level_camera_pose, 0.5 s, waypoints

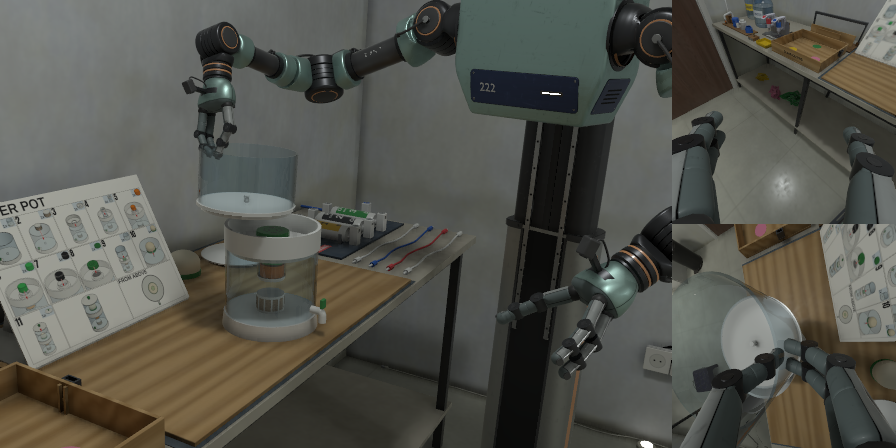R -231 235 1371, 7 90 -43, -77 32 55, 0, tips 0 -7 145, 12 7 146, -12 8 146. L 279 365 818, -81 55 -22, -25 2 97, 126, tips 0 75 145, 12 -74 147, -12 -74 147. Base. Camera 597, 1 27 96, 100 -5 0
R442559593507590457423532555000t500500500i500500500m500500500 L570591454419555478475502597126t500500500i500500500m500500500 B500500500

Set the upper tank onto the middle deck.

R453560596514591461416532545000t500534475i500473484m500474485
